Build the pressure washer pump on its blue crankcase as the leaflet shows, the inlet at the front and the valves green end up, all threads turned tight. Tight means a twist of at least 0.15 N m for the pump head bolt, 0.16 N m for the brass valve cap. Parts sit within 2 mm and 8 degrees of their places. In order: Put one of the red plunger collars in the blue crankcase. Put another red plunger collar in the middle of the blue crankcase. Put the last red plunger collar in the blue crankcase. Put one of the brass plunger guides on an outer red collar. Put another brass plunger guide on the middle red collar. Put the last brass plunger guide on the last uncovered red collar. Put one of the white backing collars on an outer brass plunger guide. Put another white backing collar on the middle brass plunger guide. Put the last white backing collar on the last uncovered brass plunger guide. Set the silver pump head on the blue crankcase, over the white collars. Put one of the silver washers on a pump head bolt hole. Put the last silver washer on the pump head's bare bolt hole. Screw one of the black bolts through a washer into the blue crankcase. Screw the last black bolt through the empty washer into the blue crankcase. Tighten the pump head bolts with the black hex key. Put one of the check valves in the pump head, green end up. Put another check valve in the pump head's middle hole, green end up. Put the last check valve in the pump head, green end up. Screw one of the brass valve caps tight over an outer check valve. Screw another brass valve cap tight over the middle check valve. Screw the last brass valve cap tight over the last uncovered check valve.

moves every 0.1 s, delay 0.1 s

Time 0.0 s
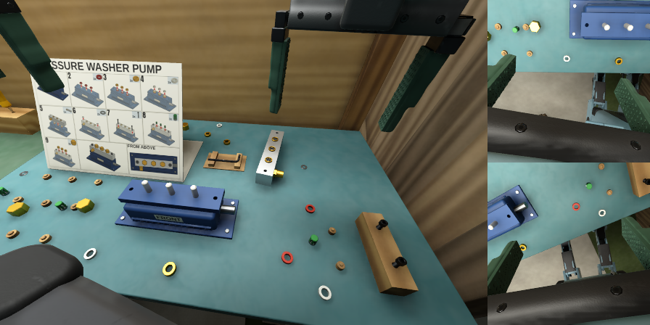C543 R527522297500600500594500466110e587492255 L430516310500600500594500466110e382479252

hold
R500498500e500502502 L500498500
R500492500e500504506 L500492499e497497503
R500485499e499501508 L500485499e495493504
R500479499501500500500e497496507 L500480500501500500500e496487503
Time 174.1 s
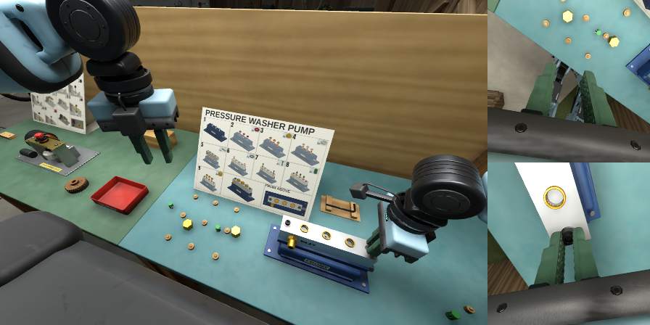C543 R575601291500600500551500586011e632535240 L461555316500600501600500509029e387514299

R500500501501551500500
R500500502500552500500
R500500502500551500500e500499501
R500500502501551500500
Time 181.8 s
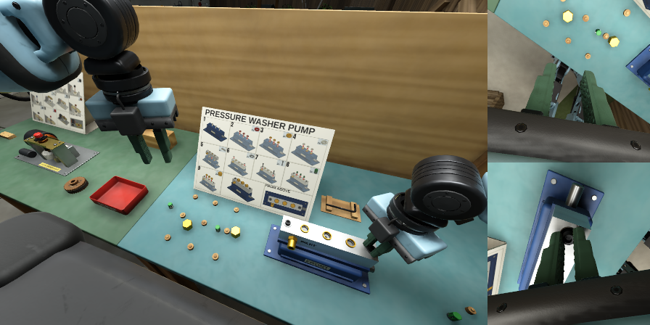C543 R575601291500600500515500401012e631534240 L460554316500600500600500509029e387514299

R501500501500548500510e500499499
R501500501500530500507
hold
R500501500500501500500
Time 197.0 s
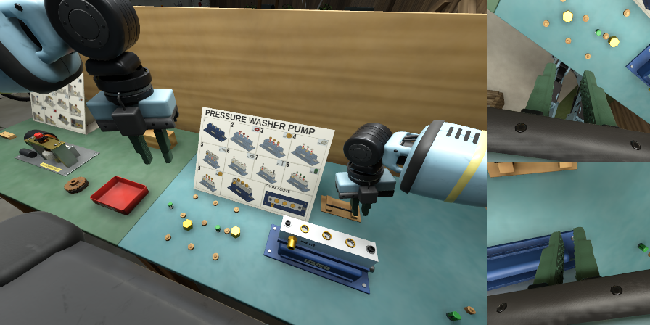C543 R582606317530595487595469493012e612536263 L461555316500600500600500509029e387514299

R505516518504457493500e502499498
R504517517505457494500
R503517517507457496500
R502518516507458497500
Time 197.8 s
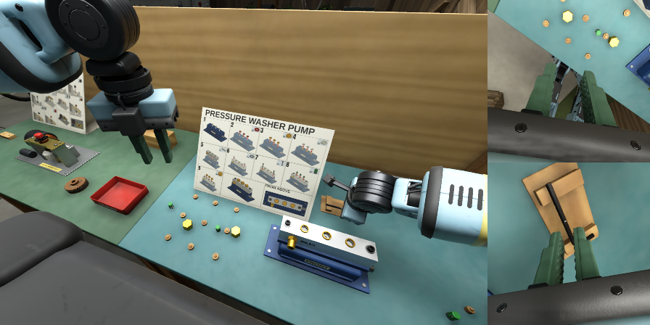C543 R584620331524588541541452578012e619539257 L461555316500600500600500509029e387514299

R500503503502492500500
R500501501501498500500
R500500499
hold
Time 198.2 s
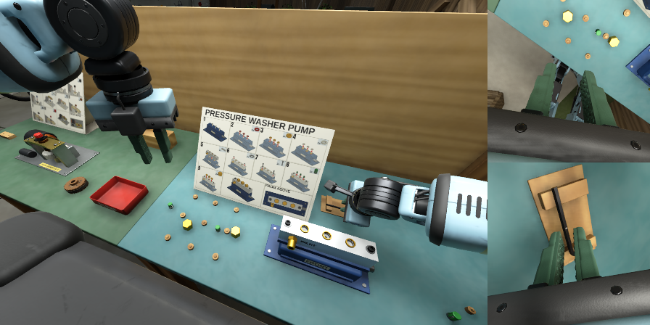C543 R584622332517586547529450581012e621540254 L461554316500600500600500509029e387514299

hold
hold
R501505501
R501510502
R501512503
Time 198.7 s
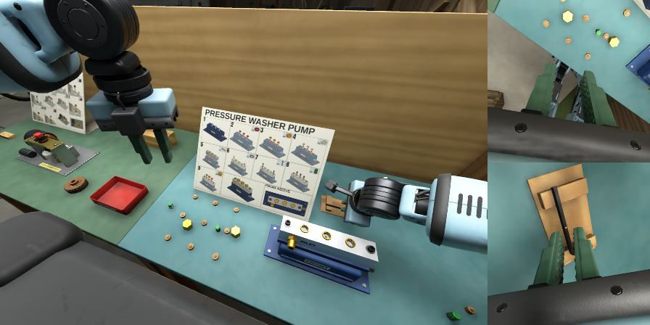C543 R584622332517586547529450581012e621541254 L461555316500600500600500509029e387514299

R502510504
R502509505
R501509505
R501507503
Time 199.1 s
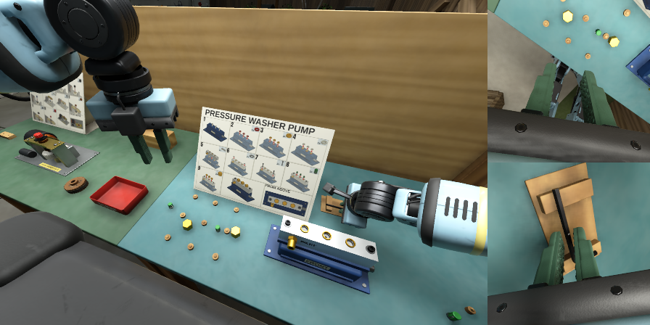C543 R585627333517586547529450581012e620544255 L461555316500600500600500509029e387514299

R501504502
R501502502
hold
hold
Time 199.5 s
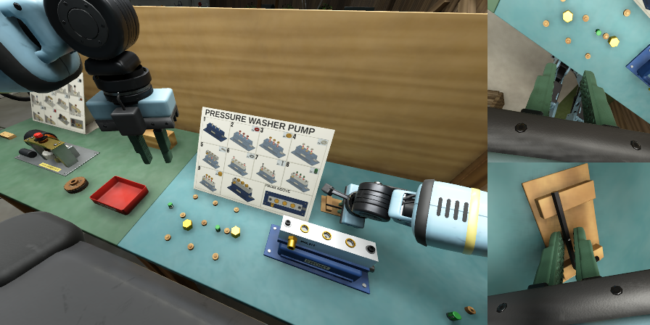C543 R585629335517586547529450581013e620545256 L461555316500600501600500509029e387514299

R500501500500500500487
hold
hold
hold
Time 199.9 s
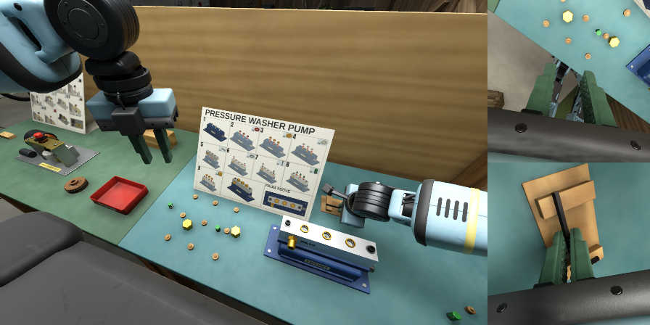C543 R585629335517586547529450581006e619545256 L461555316500600500600500509029e387514299

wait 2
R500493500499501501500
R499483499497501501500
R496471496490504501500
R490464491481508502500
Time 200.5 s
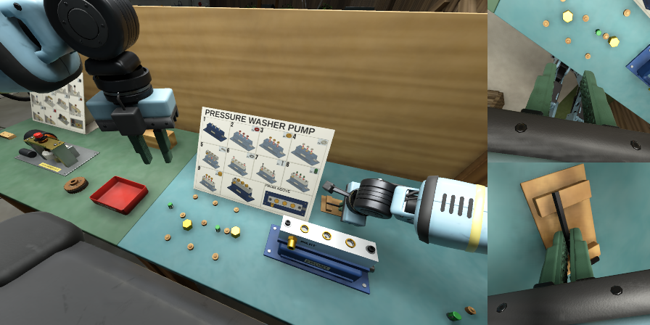C543 R585626334517587545530452582005e620543256 L461555316500600500600500509029e387514299

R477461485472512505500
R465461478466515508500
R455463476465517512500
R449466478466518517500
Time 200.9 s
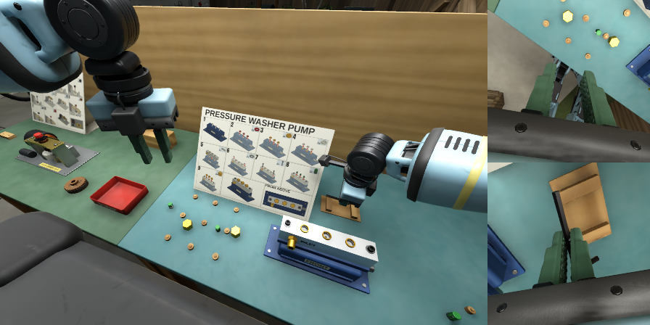C543 R576609328515599507547487587007e611534264 L461555316500600500600500509029e387514299

R445468481468520522500
R442469484471521526500
R439474487474521529500e484521509
R439481489479521531500e495529503
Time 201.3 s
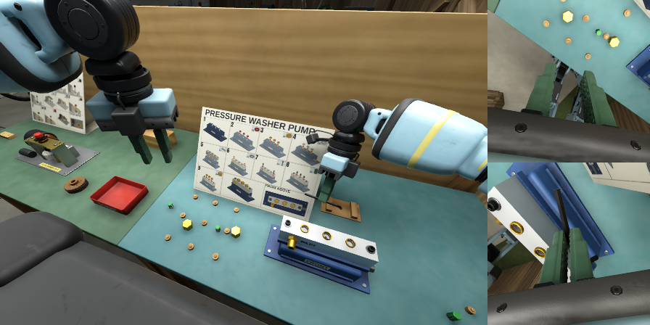C543 R553595320478590461565543563005e599538272 L461555316500600500600500509029e387514299

R445488491484519530500
R456493493489515526500
R469497495493510519500
R481498498496507512500
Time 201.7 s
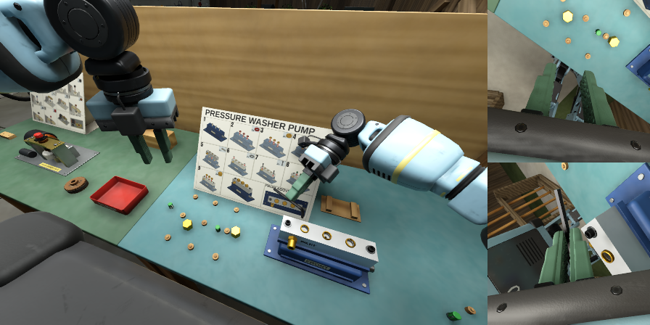C543 R529589316434560454551580531005e598551272 L461555316500600500600500509029e387514299

R491499499498504506500
hold
hold
R500501500
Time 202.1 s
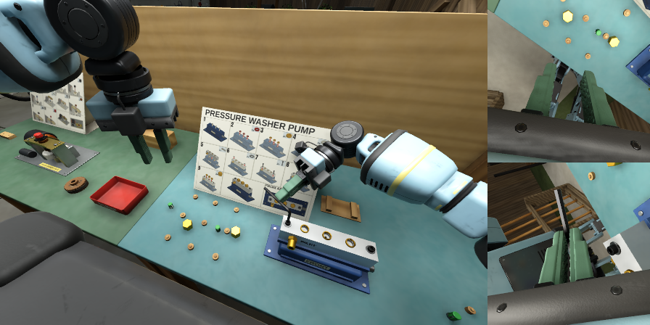C543 R524588315425550457543587525005e600555270 L461555316500600500600500509029e387514299

hold
hold
R499500500
hold
R499501500
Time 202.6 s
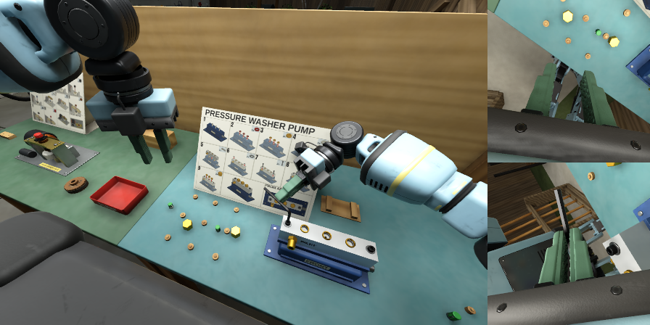C543 R524589315425550457543587525005e600556270 L461555316500600500600500509029e387514299

hold
R500500500
hold
R501500501
R502502501501501500500
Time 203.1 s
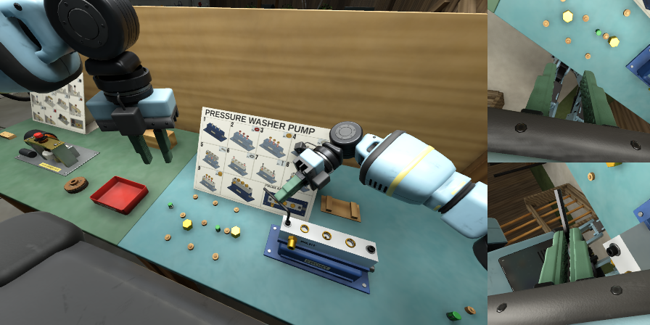C543 R524589315425550457543587525005e599556270 L461555316500600500600500509029e387514299

R503503502501502501500
R503503502501502501500
R502503501
R501504500
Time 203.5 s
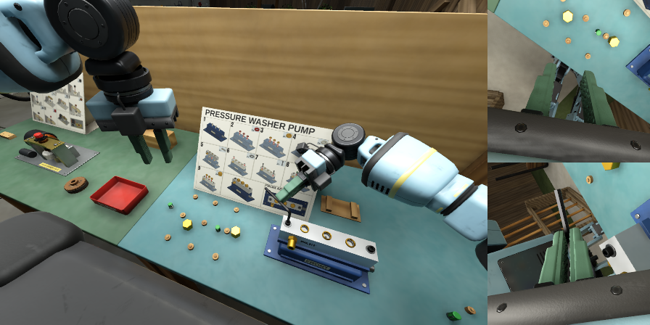C543 R525590316424550459543587525005e600556269 L461555316500600500600500509029e387514299

R500505500
R500504500
R500503500
R500503500
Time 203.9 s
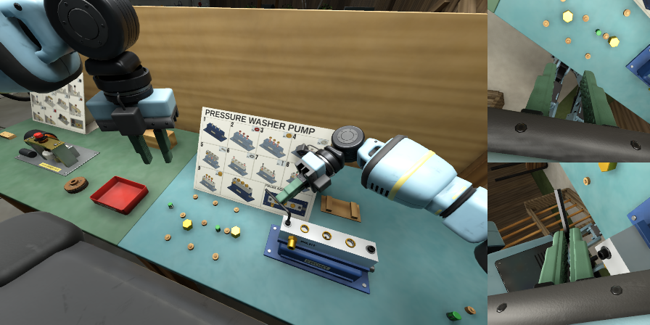C543 R525592316424550459543587525005e600557269 L461555316500600500600500509029e387514299

R500503500
R500504500
R500503500
hold
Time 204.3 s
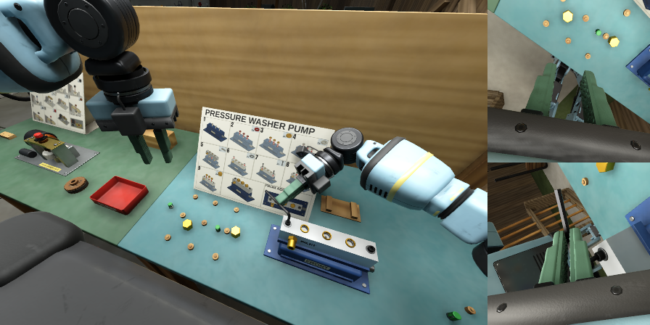C543 R525593316424550459543587525005e600558269 L461555316500600500600500509029e387514299

hold
R502502501501506500500
R504502502501511500500e518499489
R505501503500512500500
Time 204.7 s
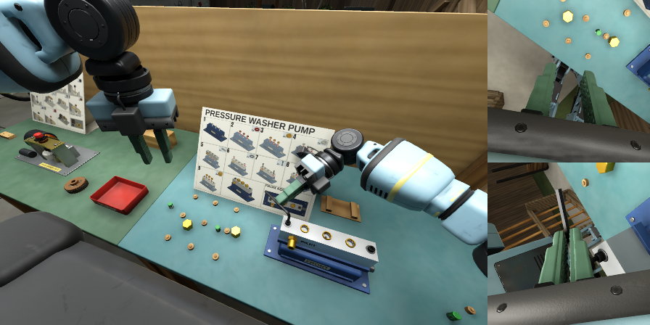C543 R525593316422550462544587523005e602559268 L461555316500600500600500509029e387514299

R505501503500512499500
R505501503501513500500
R505501502501513500500
R505500502500512500500
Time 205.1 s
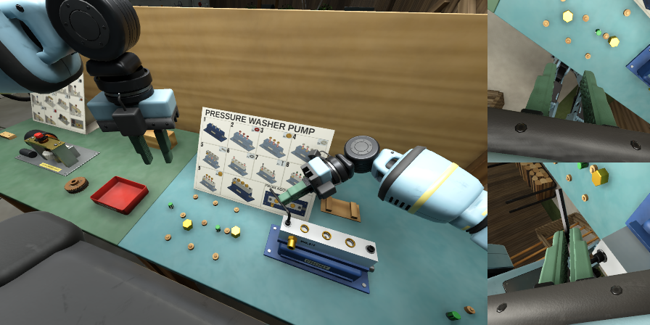C543 R527594317416550477548587515005e610559262 L461555316500600500600500509029e387514299

R505500502500511500500
R503500501500507500500
hold
hold
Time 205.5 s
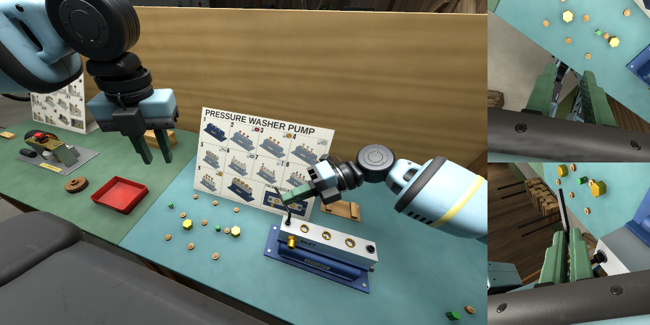C543 R529594318414549491549587507005e616559257 L461555316500600500600500509029e387514299

R502500501500504499500
R504500501500509500500
R505500501500510500500e513496489
R504501501500509500500e511495491
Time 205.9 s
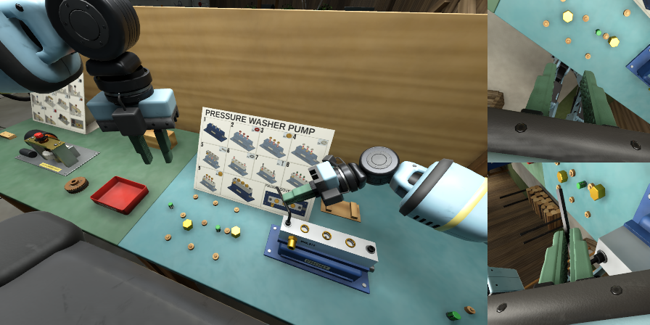C543 R530594318413550497550587504005e618559255 L461555316500600500600500509029e387514299

R503500501501506500500
hold
hold
R500501501
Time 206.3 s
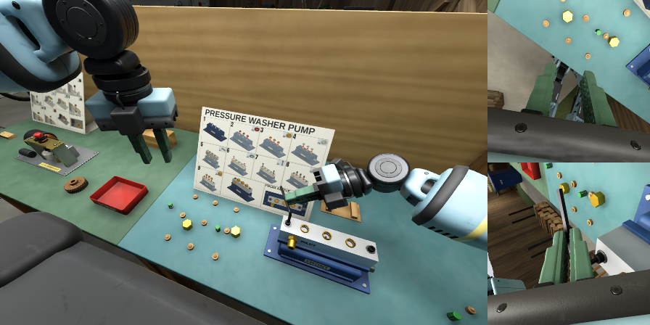C543 R531593318413550505550587499005e621557252 L461554316500600501600500509029e387514299

hold
R502501501500504500500
R504501501500509500500
R504500500500510499500
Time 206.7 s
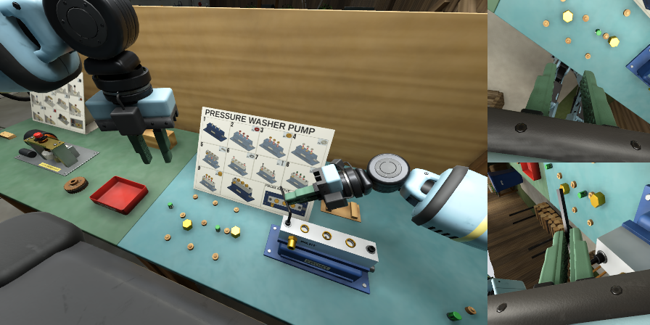C543 R531593318413550505550587499005e622557251 L461554316500600500600500509029e387514299

R504500500500509499500
R502500500500506500500
hold
hold
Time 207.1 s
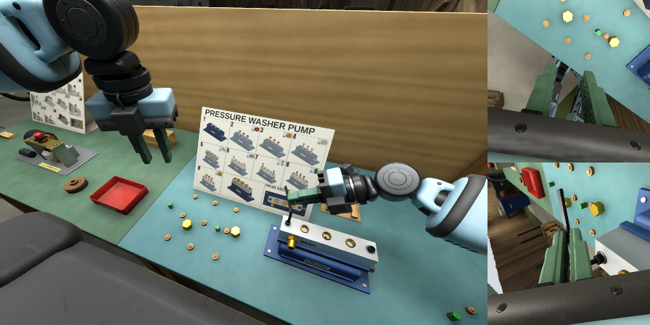C543 R532593318415550518549587491005e625555248 L461554316500600500600500509029e387514299

hold
R502501500500504500500
R504501500500509500500
R504501499501510500500
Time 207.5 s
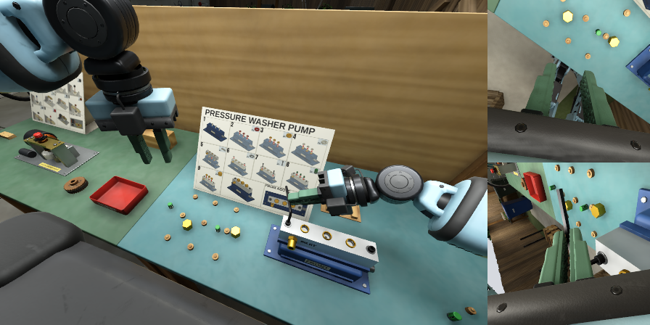C543 R533593318416550520549587490005e626555247 L461554316500600500600500509029e387514299

R504500499501509499500
R503501499500506499500
hold
hold
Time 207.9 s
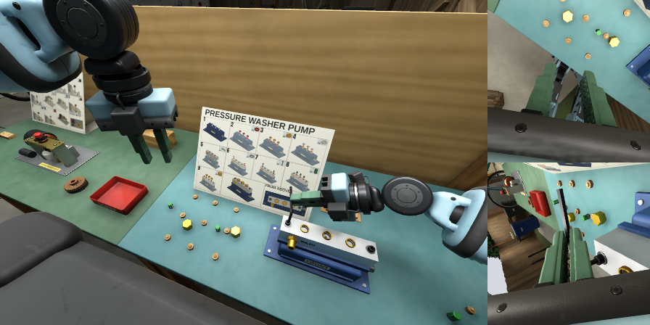C543 R534593318419550532547587484005e629552244 L461554316500600500600500509029e387514299

hold
R501501500500504500500
R503501500500508500500e503484497
R504501499500510499500
R504501499500510499500
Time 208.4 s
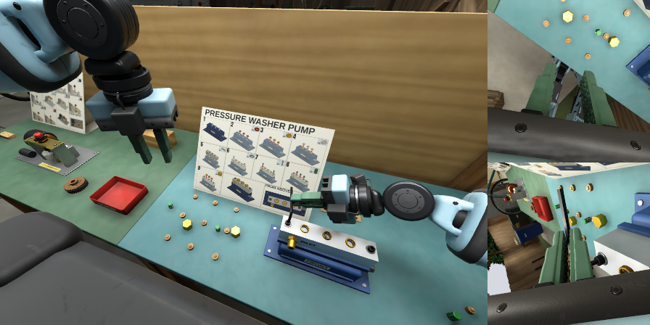C543 R535593318421549536546587481005e629549243 L461555316500600500600500509029e387514299

hold
hold
hold
R502501500500503499500
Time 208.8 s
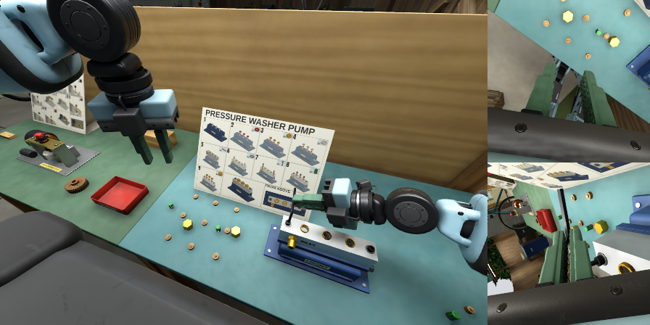C543 R536594318425550543544587477005e630543243 L461555316500600500600500509029e387514299

R501501499500506499500
R500501499500507500500
R502500499500505500500
R504500500
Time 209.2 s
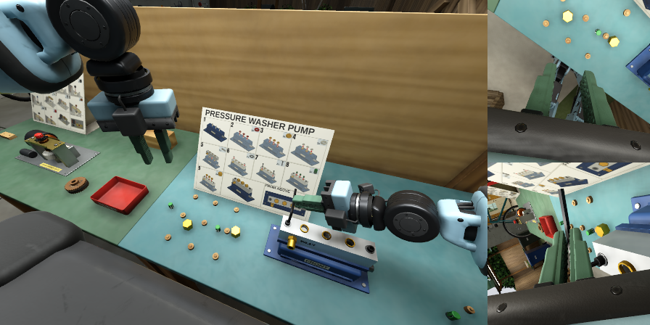C543 R536594318427550548542587474005e627530246 L461555316500600500600500509029e387514299

hold
hold
R499500499500503500500e481467512
R500500498500507500500e470452517
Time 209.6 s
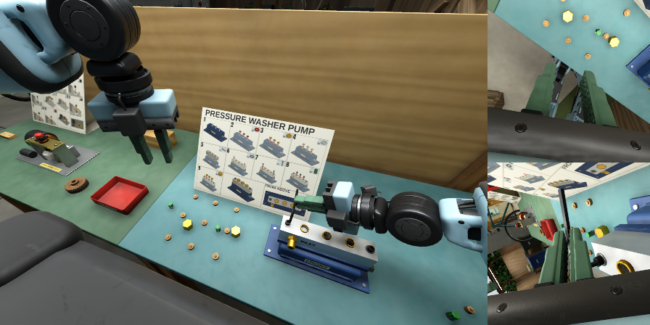C543 R537594318429550550542587473005e625525247 L461555316500600500600500509029e387514299

R504500500500509499500
R505500499500510499500e483478507
R504501499500508499500e493490503
Re496496501
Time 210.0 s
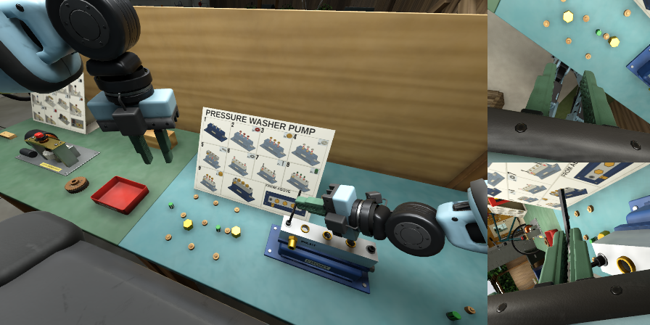C543 R538594317436550558538587468005e615510252 L461555316500600500600500509029e387514299

R500501500
hold
hold
R500500499500503500500e500499500
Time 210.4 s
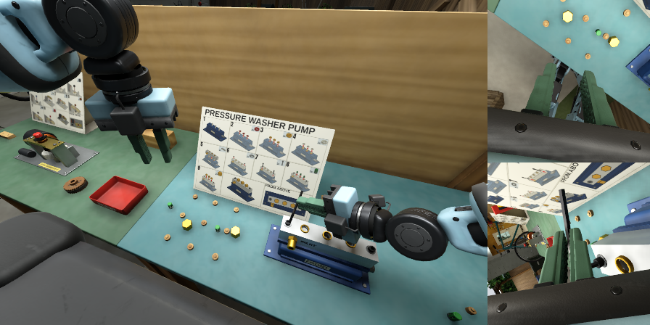C543 R539593316438550560537587467005e614508252 L461554316500600501600500509029e387514299

R502500498500507501500e498499501
R503500497500509500500e497498501
R503501497500510500500e497499502
R502500498500508500500
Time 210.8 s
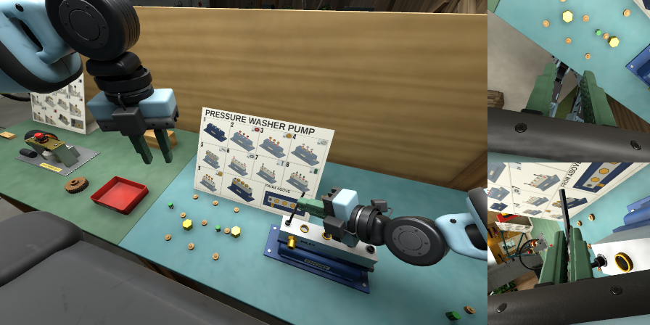C543 R539594316443550566534587464005e614508253 L461555316500600500600500509029e387514299

R501500499e498498501
R500500500e502502499
Re502501499
hold
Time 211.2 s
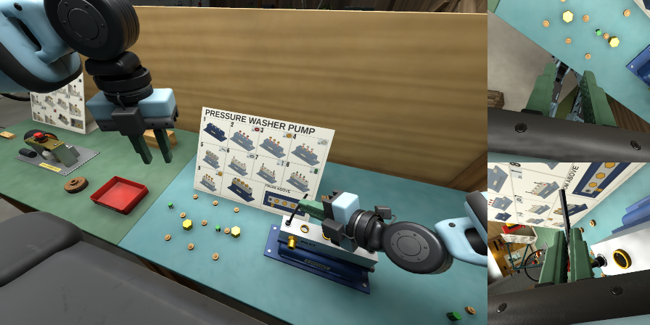C543 R540593315448550569532587461005e613508253 L461555316500600500600500509029e387514299

hold
R499500501500498500500
R498500501500495500500
R499499501500496500500
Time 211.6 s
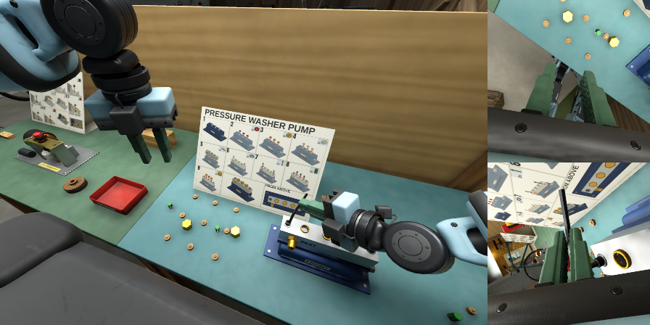C543 R540593315447550569532587462005e613507253 L460554316500600501600500509029e387514299

R500497501500498500500
R500495500
R500493500
R500495500
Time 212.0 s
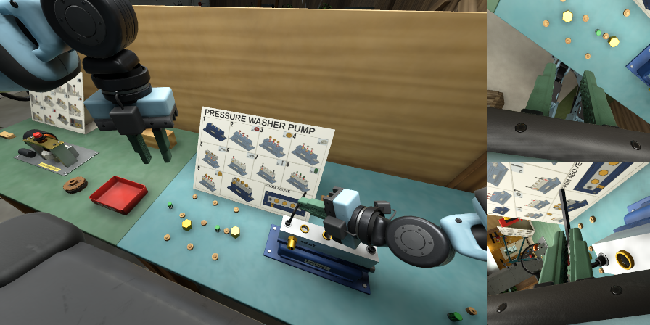C543 R539592315444550566534587463005e615508251 L460554316500600500600500509029e387514299

R500498500
hold
hold
R500494500
R499489500500499500500
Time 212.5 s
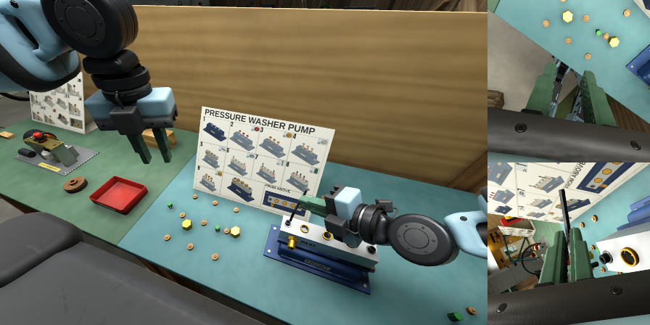C543 R539590315444550566534587463005e615507250 L460554316500600500600500509029e387514299

R496492502500492500500
R494497504500484500500
R494500505500481501500
R494500504500481500500
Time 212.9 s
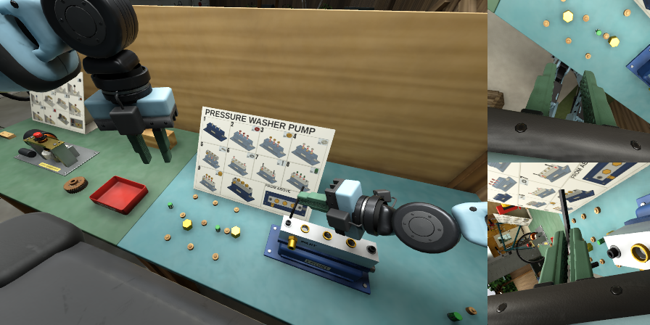C543 R538587316437550559538586467005e620510248 L460554316500600500600500509029e387514299

R495500504501481500500
R495499504501481500500
R495500503500482500500
R492499502500481501500e493529510
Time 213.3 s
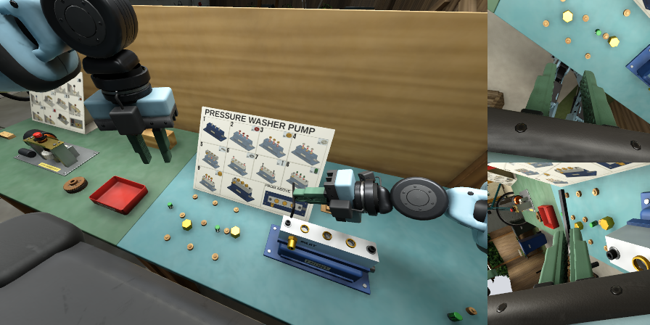C543 R535588318423550538546586480005e628535245 L460554316500600500600500509029e387514299

R491499501500481501500
R491499500500481500500
R491501499500481500500
R491499500500481500500
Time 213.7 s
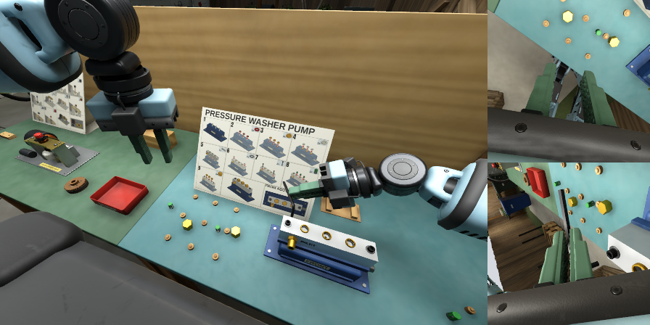C543 R532588319415550515550587494005e624546251 L461555316500600500600500509029e387514299

R492500500500481500500e480515519
R492501499500482500500
R492501498500482500500
R492499497500481500500
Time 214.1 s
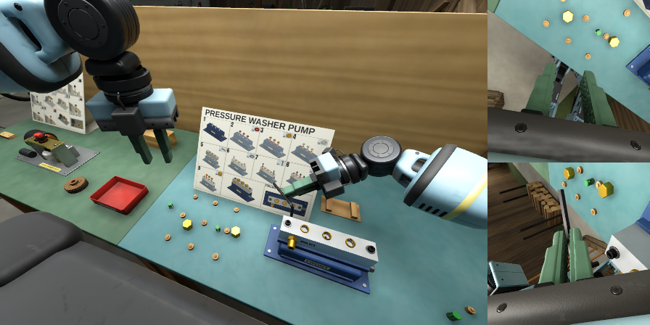C543 R529588319414550493549587506005e616552259 L461555316500600500600500509029e387514299

R493500496500481500500e472509520
R494500497500483499500
R503500499500489498500
R513500502500494496500
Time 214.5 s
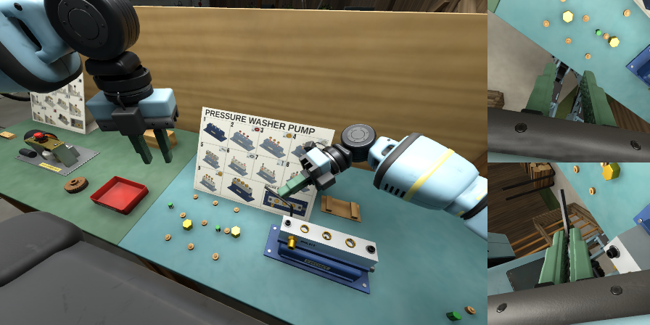C543 R525588318419550468545587520005e604554268 L461555316500600501600500509029e387514299

R522501503503495493500
R526501504507493490500
R528502505509491488500
R527503505509490488500
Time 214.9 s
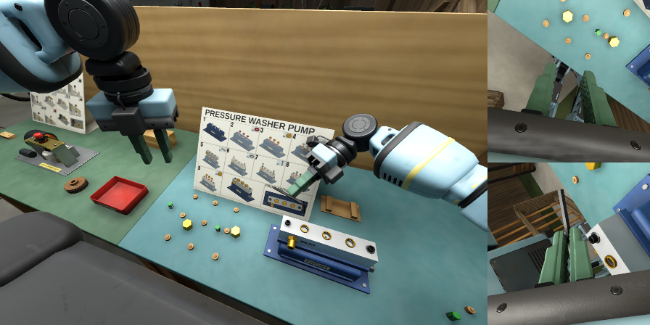C543 R532588319427557461549582528005e602550269 L461555316500600500600500509029e387514299

R526505504510490488500
R525507504511491488500e502484500
R525508504511491489500e505485498
R524509503511491489500
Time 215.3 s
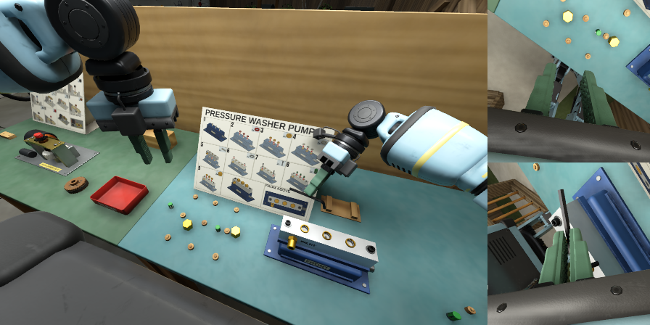C543 R545590321447576462558564550005e603544270 L461555316500600500600500509029e387514299

R524511503512491490500
R523510504513491491500
R522512503513492491500
R522512504513492492500
